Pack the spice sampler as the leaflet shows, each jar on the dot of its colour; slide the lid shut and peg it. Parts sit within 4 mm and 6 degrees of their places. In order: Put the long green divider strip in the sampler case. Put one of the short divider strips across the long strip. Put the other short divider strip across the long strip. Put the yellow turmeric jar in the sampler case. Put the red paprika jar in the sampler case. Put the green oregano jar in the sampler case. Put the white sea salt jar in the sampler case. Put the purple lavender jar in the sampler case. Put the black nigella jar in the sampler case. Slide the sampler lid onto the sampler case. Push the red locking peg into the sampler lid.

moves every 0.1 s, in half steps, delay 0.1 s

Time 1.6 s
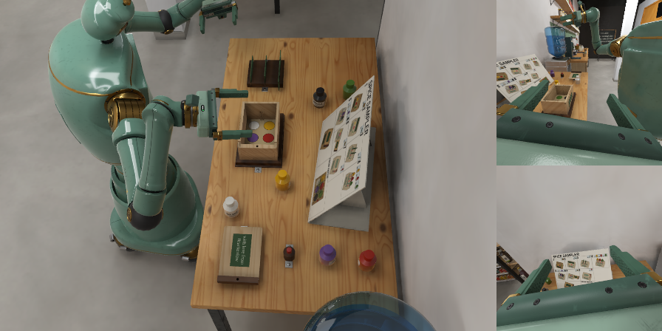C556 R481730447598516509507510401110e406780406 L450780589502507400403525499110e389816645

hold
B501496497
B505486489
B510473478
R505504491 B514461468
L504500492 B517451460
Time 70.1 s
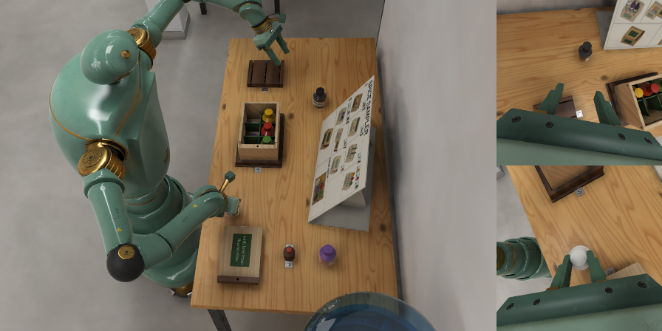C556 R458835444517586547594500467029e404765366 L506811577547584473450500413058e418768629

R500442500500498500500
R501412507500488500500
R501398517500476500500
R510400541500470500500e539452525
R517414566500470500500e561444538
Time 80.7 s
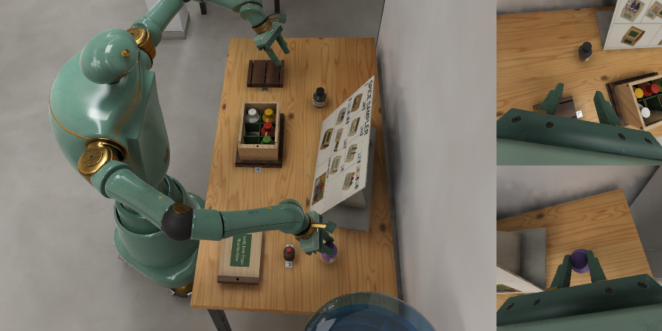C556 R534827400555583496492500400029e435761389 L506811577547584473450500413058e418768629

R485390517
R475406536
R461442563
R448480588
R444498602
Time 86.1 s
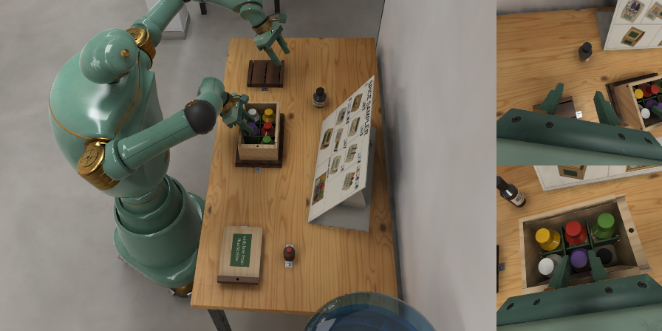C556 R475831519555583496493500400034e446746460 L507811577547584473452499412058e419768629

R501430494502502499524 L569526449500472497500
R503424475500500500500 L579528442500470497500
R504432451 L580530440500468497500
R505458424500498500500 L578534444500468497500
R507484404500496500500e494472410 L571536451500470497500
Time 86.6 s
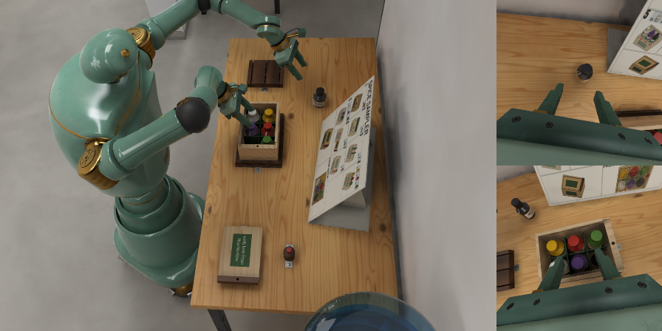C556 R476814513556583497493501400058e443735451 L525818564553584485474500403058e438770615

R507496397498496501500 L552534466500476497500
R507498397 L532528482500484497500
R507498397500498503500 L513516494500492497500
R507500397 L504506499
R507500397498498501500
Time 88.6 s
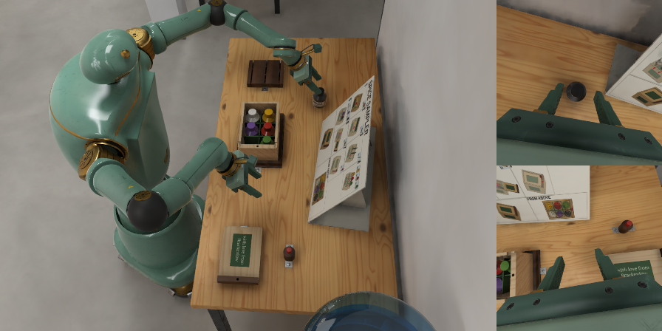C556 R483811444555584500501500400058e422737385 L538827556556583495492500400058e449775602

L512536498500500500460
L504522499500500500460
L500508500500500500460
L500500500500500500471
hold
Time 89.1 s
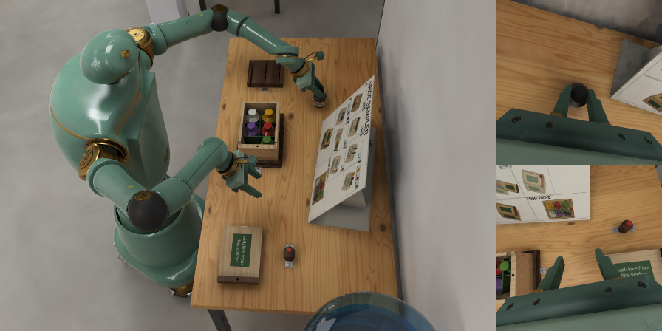C556 R483811444555584500501500400058e422737385 L540835556556583495492500400029e451779599

hold
hold
hold
L498474501e501480502
L497442500
L495410497
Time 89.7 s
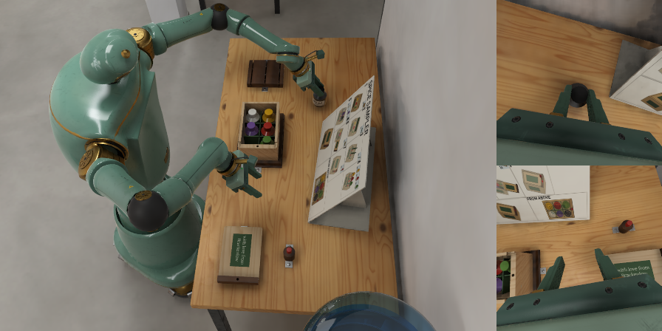C556 R483812444555584500501500400058e422737385 L540832557556583496492500400029e451777600

L487398490
L470400475
L452414459
L432438444500498500500
L419464434
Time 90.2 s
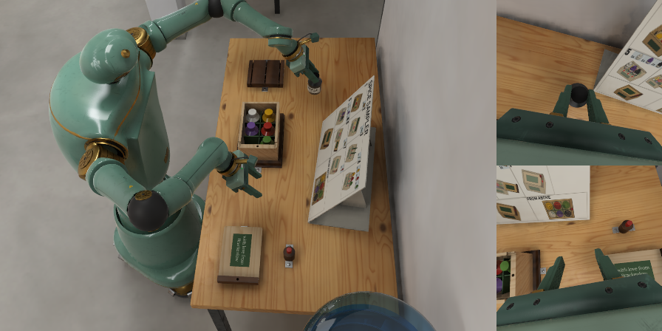C556 R483812444555584500501500400058e422737385 L533808550556583496492500400029e449765602

L412486429
L412496429
L411500428
L410502426
L410502426
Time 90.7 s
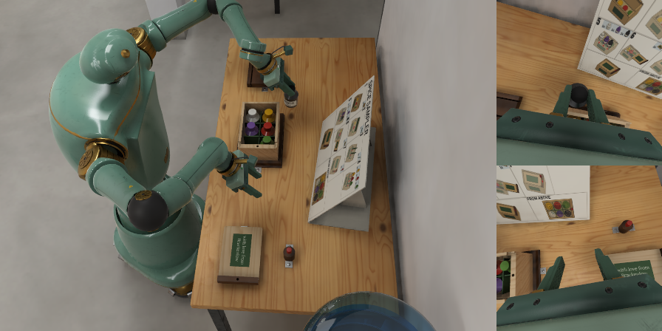C556 R483812444555584500501500400058e422737385 L510806532556583496493500400029e450761601

L411500428e520476455
L411500428
L411500428
L412502429501500502500
L420502436
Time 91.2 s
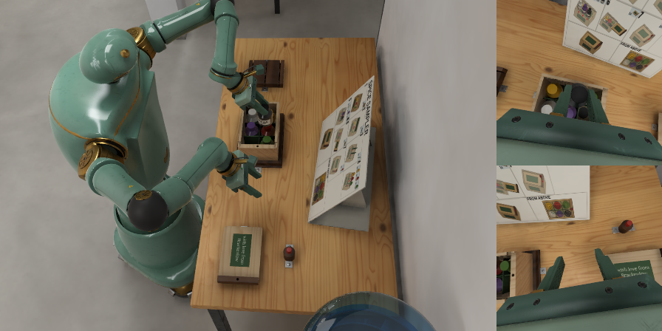C556 R483812444555584500501500400058e422737385 L487806513556583496493500400029e455756589

L439500449
L457500465
L476500483
hold
hold
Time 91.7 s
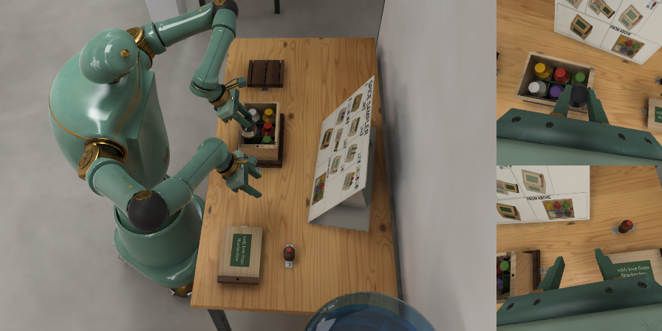C556 R483812444555584500501500400058e422737385 L475807503555583496493500400029e459753575

L500498500
L500500500
L499512498
L497528500
L497544500e505514496
L499552498e505508496
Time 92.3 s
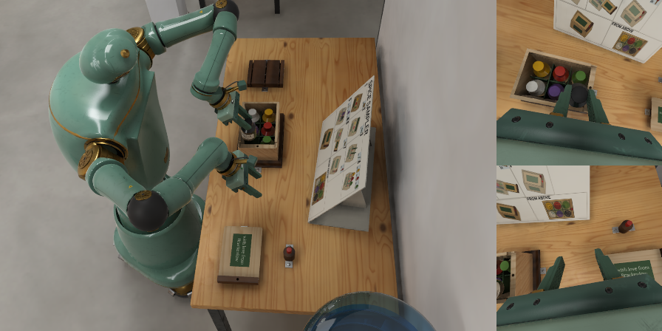C556 R483812444555584500501500400058e422737385 L475811503555583496493500400029e459754575

L497558500e504506489
L498558501e504510489
L498556501e504512486
L498552501e504510486
L500544500e504512489
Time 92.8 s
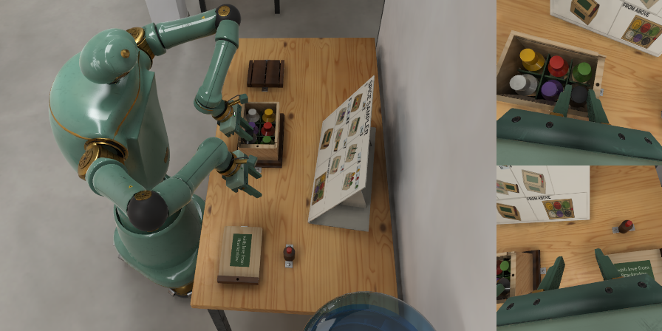C556 R483812444555584500501500400058e422737385 L475826503555583496493500400029e461757572

L498534501
L497518500
hold
hold
L500500500498500501510
L500500500498500501505
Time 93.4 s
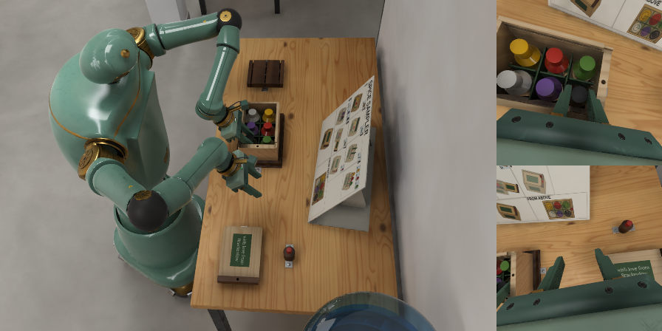C556 R483811444555584500501500400058e422737385 L475832503555583496493500400029e461760570

L498500501
hold
hold
hold
hold
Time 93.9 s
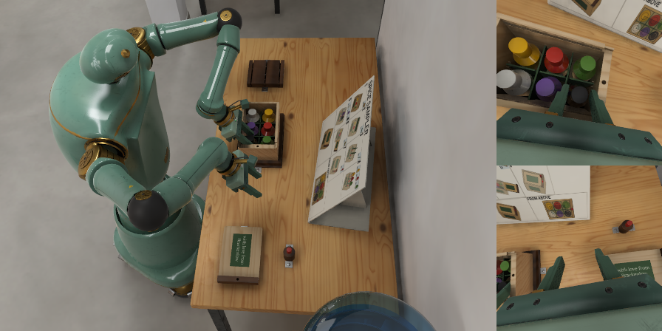C556 R483812444555584500501500400058e422737385 L475833503555583494493497400037e461761572

L500500500
R497500497500500500488 L500496500502500499500
R495504478e485516479 L498484501
R491508453501502502500e469534458 L498466501
R484514426e444550437 L499446498
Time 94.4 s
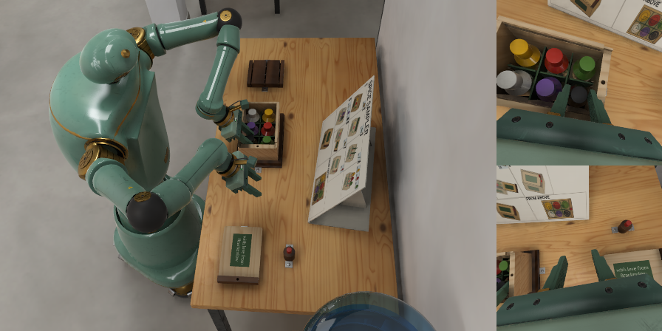C556 R482812443555584500501500400046e420738383 L475831503555583496493499400034e461760571

R479520404500504503500e425566427 L500430503502500499524
R476524391500504503500e411578428 L508426522
R478522387500504503500e405576440 L518430547501502502500
R478522390500504503500e407568454 L528456573
R478522390500504503500 L534484590500502500500
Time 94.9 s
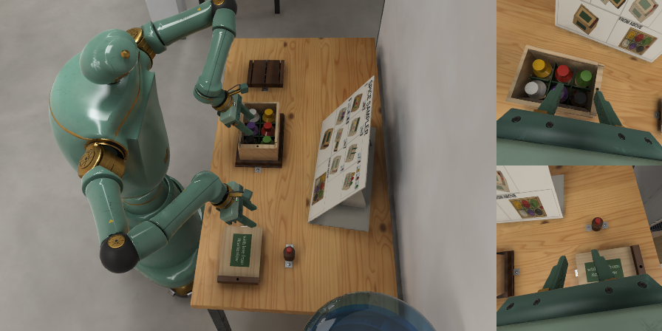C556 R478817417553585499498500400046e400756366 L477814507555583496492500400058e457749579

R479524388500506503500 L538496598500504500500
R479528391 L538496598
R480544405498504501500 L538496598500502500500
R483560421498504501500 L538498598500502500500
R491560451500504503500 L538498598500502500500e435516576
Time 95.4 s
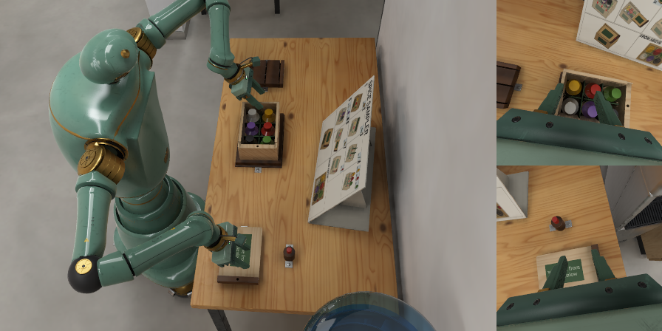C556 R472825389551586497494500400046e379768360 L487812532555583494489500401058e445752606

R495548478 L538498598500502500500e435514566
R499526496 L538496598500504500500
L538496598
L538496598500502500500
L537498596501502502500
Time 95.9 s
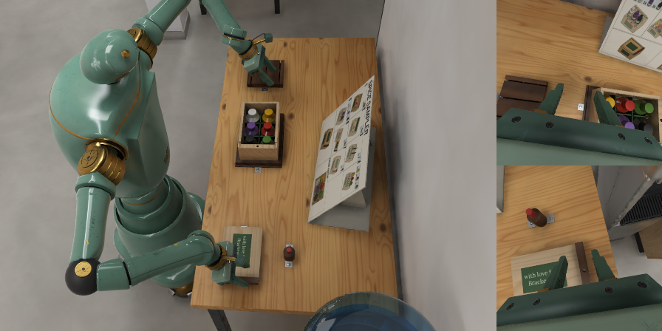C556 R471835382550587496492500400046e377771360 L497811558554584492486499401058e428758623

L534498593501502502500
L532496585500502500500
L524496565
L517498543502502499500
L508498522
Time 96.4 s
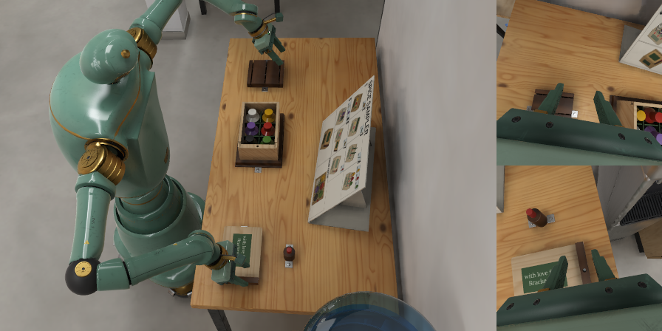C556 R471835382550587496492500400046e377770360 L506811581553584491484499401058e418762629

hold
hold
L500500500
R499502498
R499516498
R497530497499502498500
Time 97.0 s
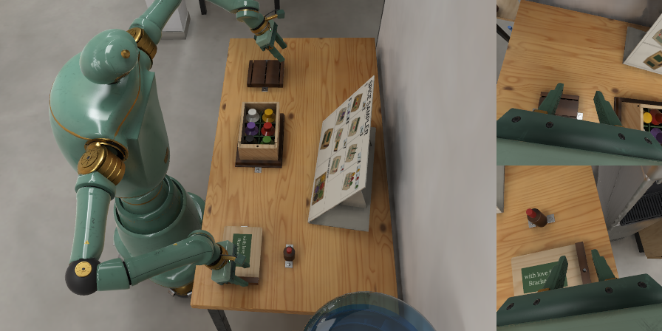C556 R471835382550587496492500400046e377770360 L507811584554584491483500401058e417762629

R499534496
R499532496499500498460
R499520498500500500460
R497508500500500500475
hold
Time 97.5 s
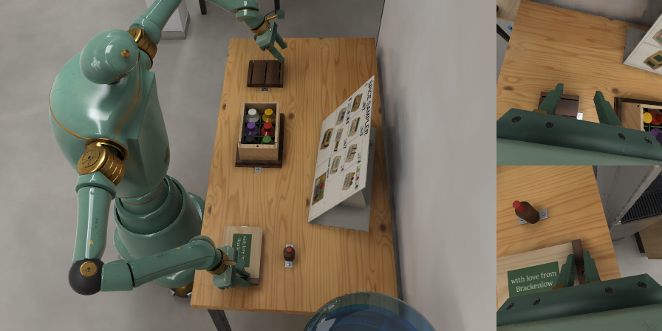C556 R471843381551586495492499400017e379771360 L507811584554584491483500401058e417762629

hold
R498482501
R502460509
R511444540
R518448573
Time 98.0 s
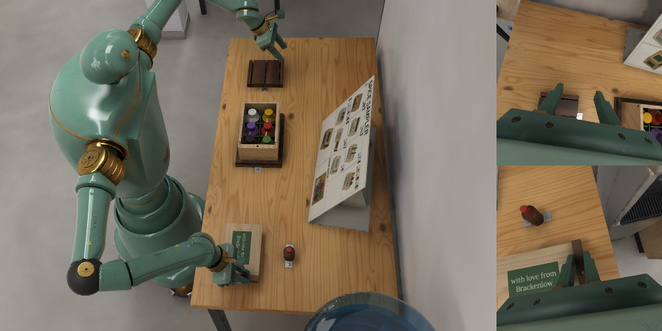C556 R471838382551586495492499400017e378771360 L507811584554584491483500401058e417762629

R522458598
R524468606
R525472611
R524474612
R522476613
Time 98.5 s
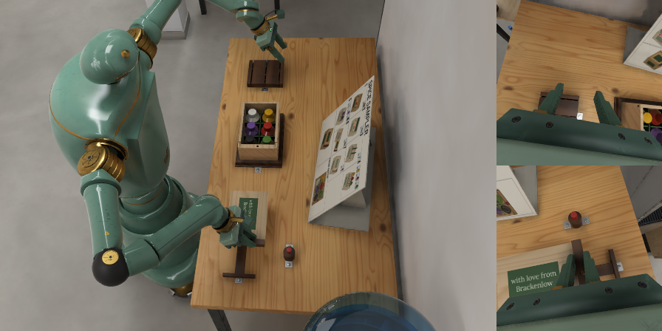C556 R478828409550586495491499400017e395765363 L507811584554584491483500401058e417762629

R524476612502498499500
R521480609e594468556
R516486603e587466563
R508492581
R504494556
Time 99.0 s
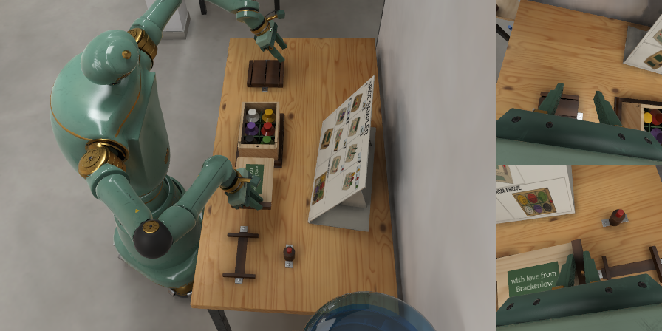C556 R483823438551586496492500400017e421757376 L507811584554584491483500401058e417763629

R501498527
hold
hold
hold
R502500509498498501500
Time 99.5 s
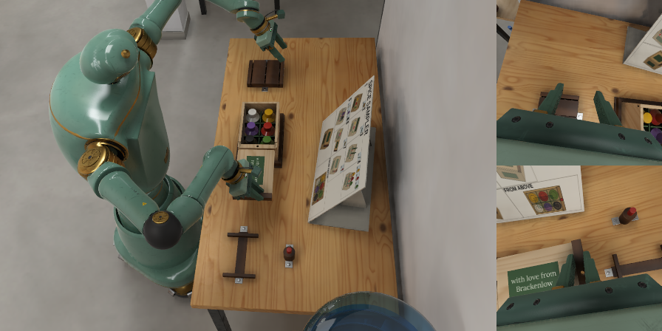C556 R483823443551586496492500400017e427756381 L507811584554584491483500401058e417762629

R507500518497498503500
R506502521
R504502520
R501502520
R500502523
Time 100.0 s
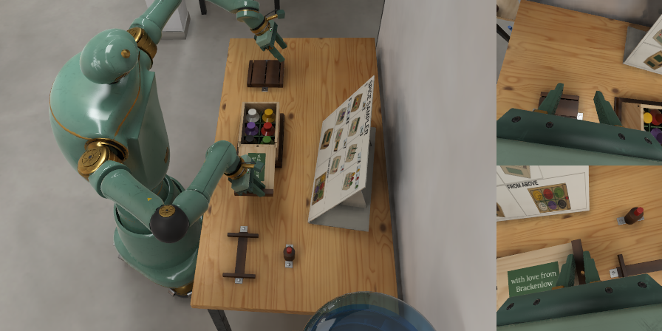C556 R485824447550587495493499400017e430755385 L507811584554584491483500401058e417762629

R503502529
R502500534
R501498540
R502498544
R504500559
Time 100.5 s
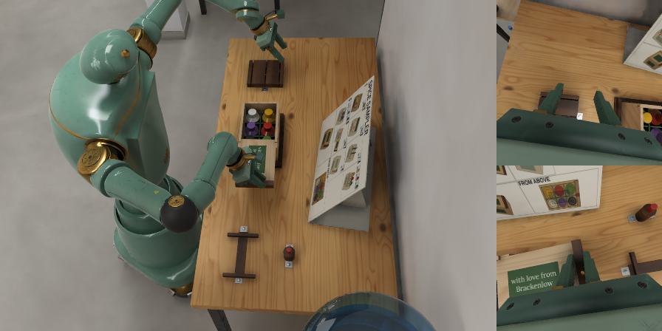C556 R485824456550587495493499400017e436755391 L507811584554584491483500401058e417762629

R505500573499500498500e541492570
R505498583
R507498585
R505500583
R507500579
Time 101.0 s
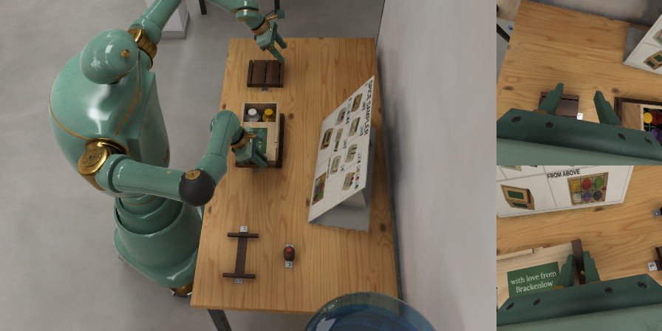C556 R487824476550587495493498400017e446754409 L507811584554584491483500401058e417762629

R506500567
R504500556
R504500546
R505500537
R503500523
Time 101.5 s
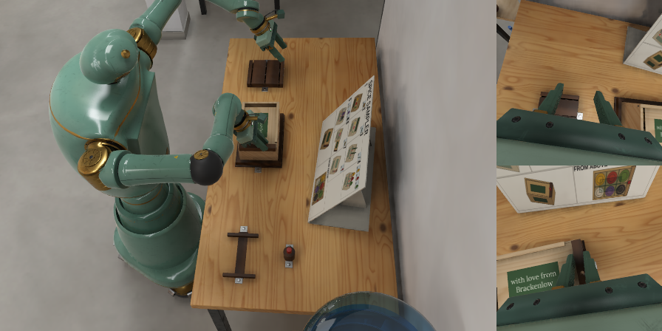C556 R487824492549587495493498400017e450756425 L507811584554584491483500401058e417762629

hold
hold
hold
R500500500500500500515
hold
hold
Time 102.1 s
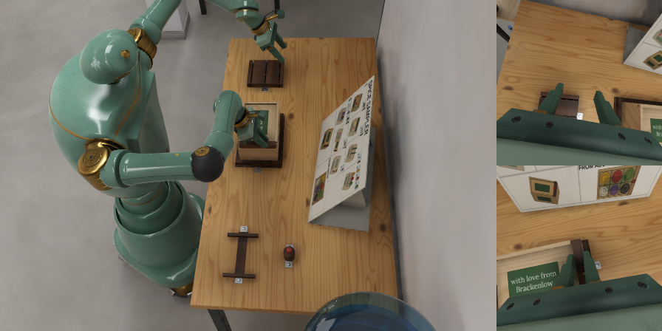C556 R488824494549587495493498400025e451756428 L507811584554584491483500401058e417762629

hold
R499494498
R499474498
R498454494500500500508
R503448469499494498500
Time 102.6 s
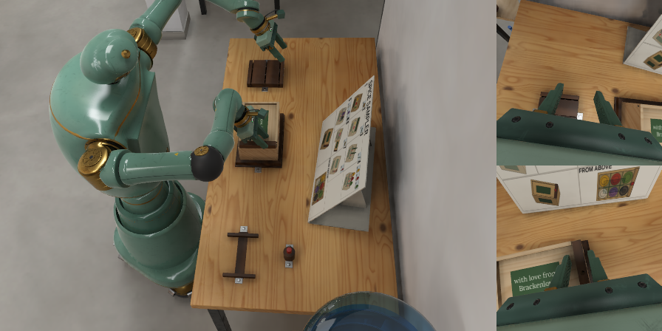C556 R488821494550587495493498400032e451755427 L507811584554584491483500401058e417762629

R508456437499488498500
R514478409502484499500
R516500395502484499500
R515514388502482499500
R515516388502482499500e443516392
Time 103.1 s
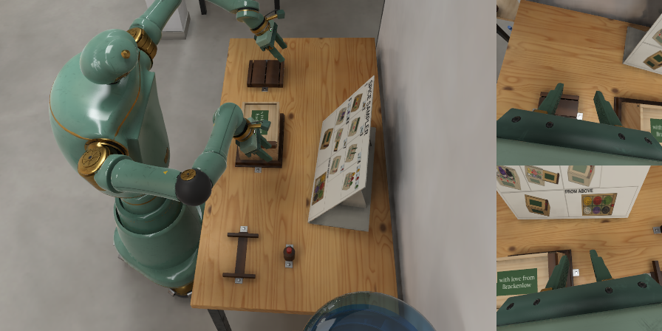C556 R491815474551586501505499400040e444751408 L507811584554584491483500401058e417762629

R515516388502484499500
R516514389502484499500
R516514389502484499500
R516514389500484497500
R515514388500484497500
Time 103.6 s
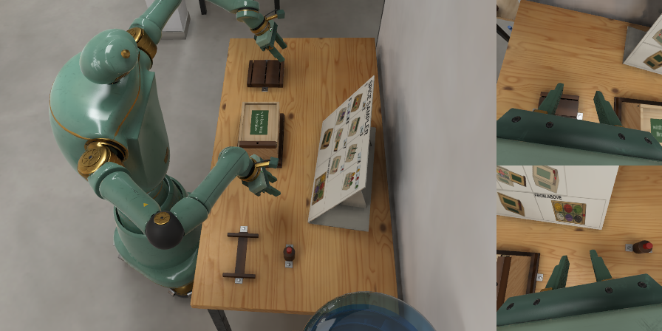C556 R496819444552585511520500402040e428757382 L507811584554584491483500401058e417762629

R515514388502482499500
R515514388502482499500
R516518389500484497500e449514469
R517526397500484497500
R514532409500484497500
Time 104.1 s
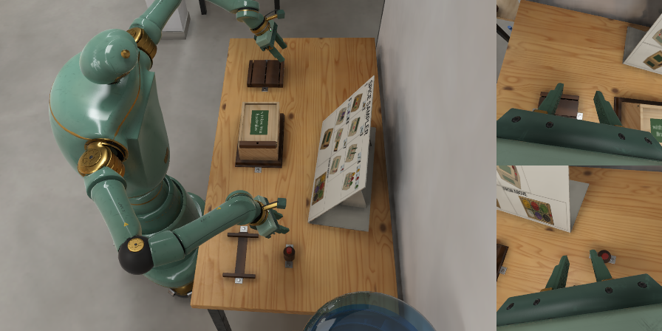C556 R500823414551584519535500406040e411763369 L507811584554584491483500401058e417762629

R508540437502488499500
R504538466499492498500
R500524490499496498500
hold
hold
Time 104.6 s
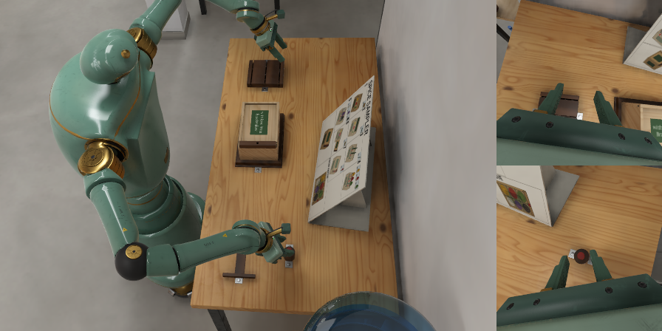C556 R502832403551583524543500410040e408768367 L507811584554584491483500401058e417762629

R500498500
R500502500
R504516502
R507530502
R508536504
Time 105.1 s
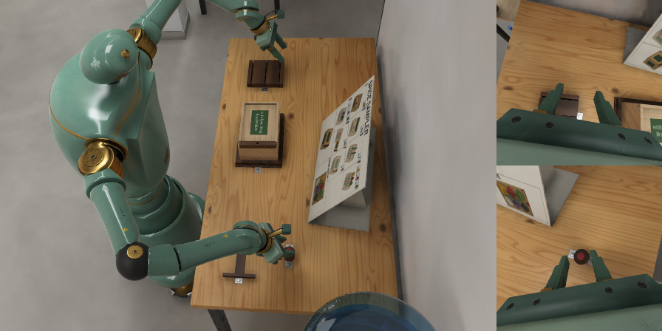C556 R502833403551583524543500410040e408768367 L507811584554584491483500401058e417762629

R507532502
R504518502
hold
hold
R499500498500500500460
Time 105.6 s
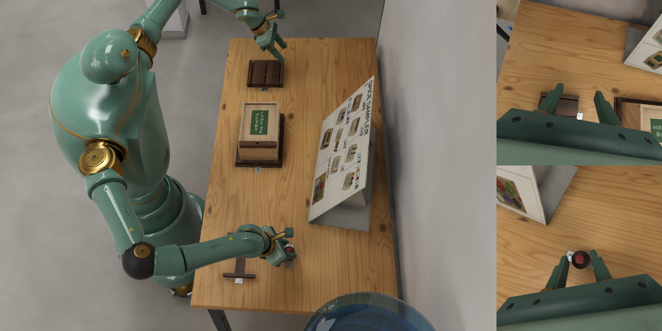C556 R504839403551583524543500410040e411771369 L507811584554584491483500401058e417762629

R499500498
hold
hold
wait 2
R500484500
R500466500
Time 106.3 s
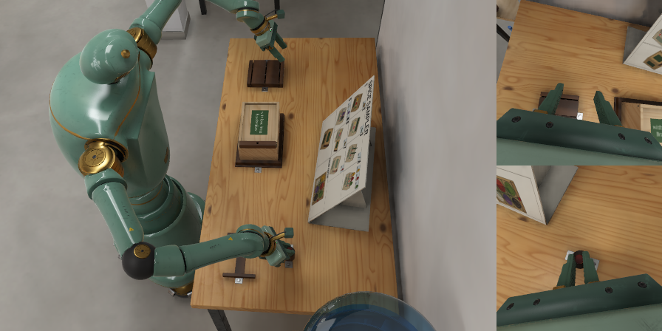C556 R504839403551583524543500410014e411771369 L507811584554584491483500401058e417762629

R500444500
R498430501
R496414511
R494406525e494462499
R487418551e500464503
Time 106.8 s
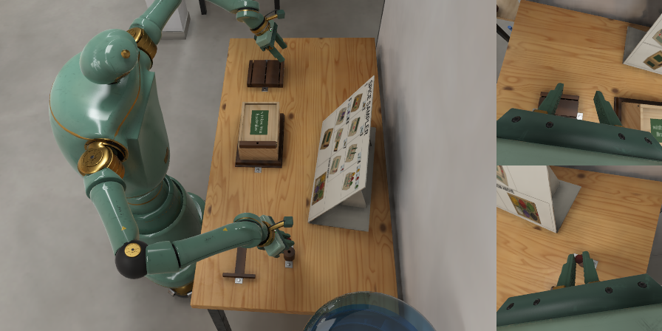C556 R504822405551583524543500410014e408766368 L507811584554584491483500401058e417762629

R481440575e509466508
R476466591e517476512
R475484600
R475496603
R473498604
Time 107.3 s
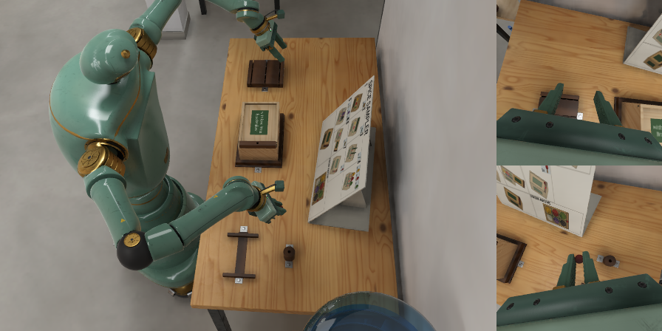C556 R498811426551583524543500410014e411758370 L507811584554584491483500401058e417762629

R473500604
R473498604
R473498604e552478545
R472500602
R472498602
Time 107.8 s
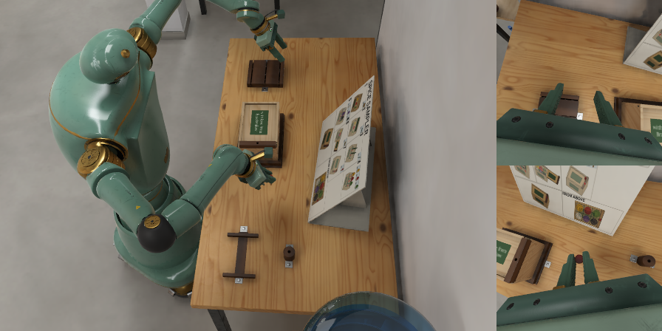C556 R492811451550583524543500410014e423755379 L507811584554584491483500401058e417762629

R474500601
R475498603
R475500603e553482578
R474498598500498497500e547484580
R476498588e539488577
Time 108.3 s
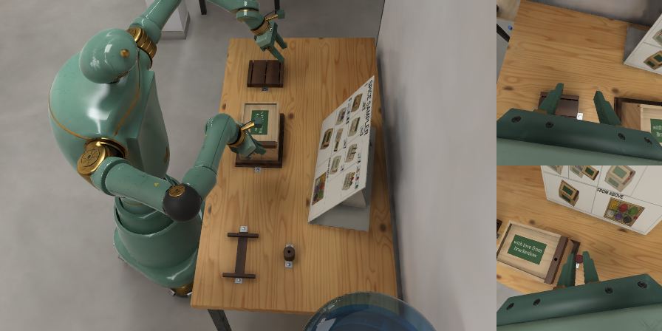C556 R485811478550583524543500410014e438751397 L507811584554584491483500401058e417762629

R483498568e528494560
R488498546
R493498523
hold
hold
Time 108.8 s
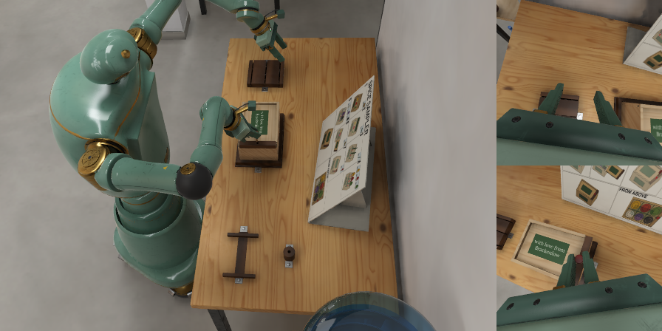C556 R481811495551583524544500410014e445749411 L507811584554584491483500401058e417762629

hold
R501506502
R501512504
R500514503
R500512500
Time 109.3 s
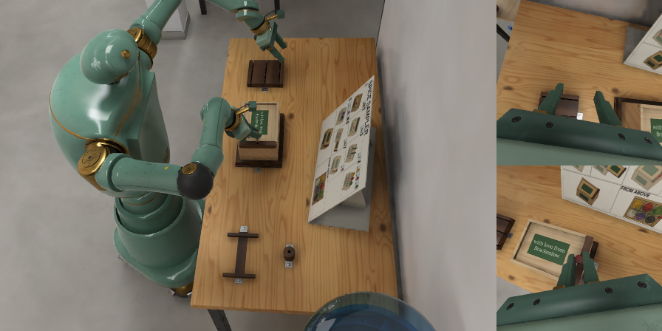C556 R481812495551583525544500410014e445750411 L507811584554584491483500401058e417762629

R499512498
R500514500
R498520501
R498526501
R497530500
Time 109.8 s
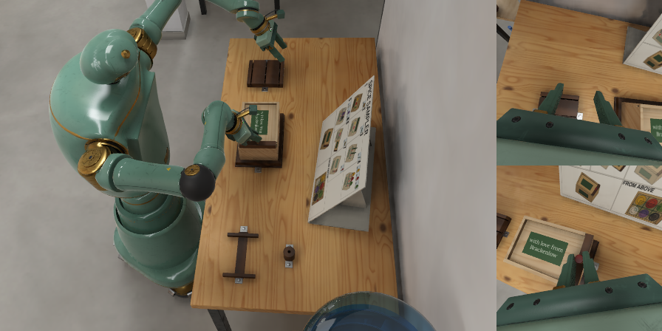C556 R482817495551583524544500410014e446752412 L507811584554584491483500401058e417762629

R500530500
R500520500
hold
hold
hold
R497502500501498502521
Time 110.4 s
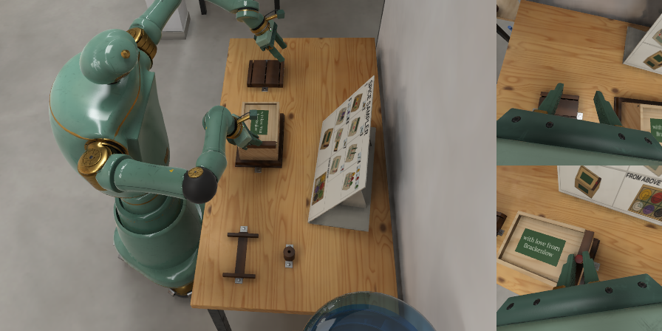C556 R482822495551582525544500410014e447756412 L507811584554584491483500401058e417762629

hold
hold
R500498500
R500484500
R502460499499502498500
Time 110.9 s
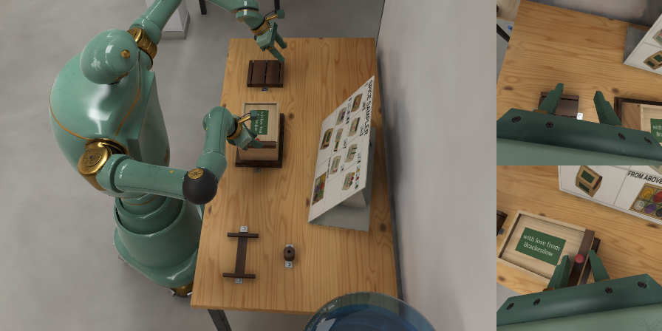C556 R481822495550583526544501410035e447757411 L507811584554584491483500401058e417762629

R503436487499502498522
R503424472
R509430447
R514454419 L499498498
R517472407e450490422
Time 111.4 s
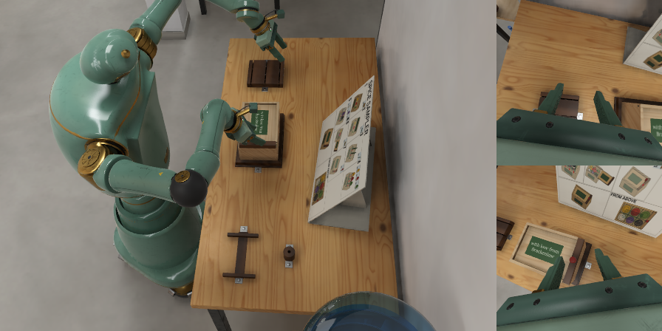C556 R483806487551582525544500410057e442748405 L507811584554584491483500401058e417762629

R517482407
R514486422
R509492441
R505494465
R503496485
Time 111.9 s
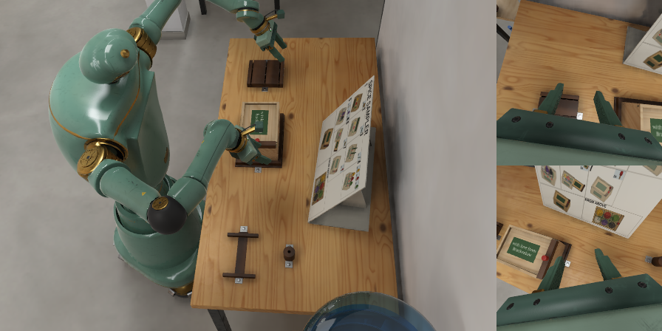C556 R487802467551582525544500410057e430748388 L507811584554584491483500401058e417762629

R500498497
hold
hold
hold
hold
